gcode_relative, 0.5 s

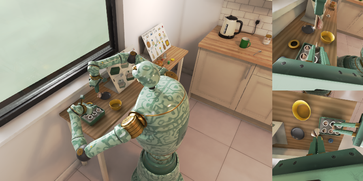R 546 13 1011, 1 1 -100, -26 97 1, 4. L 521 97 934, 4 -85 -53, -100 -4 -1, 16. Base. Camera -282 815 1983, 39 -64 -66, -85 -52 0

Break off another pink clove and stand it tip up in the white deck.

T1 G91 G1 X0.0 Y0.0 Z0.0 A0.0 B0.0 C0.0 S0.2
T2 G91 G1 X-0.6 Y9.3 Z-28.1 A1.7 B0.4 C0.0 S9.9
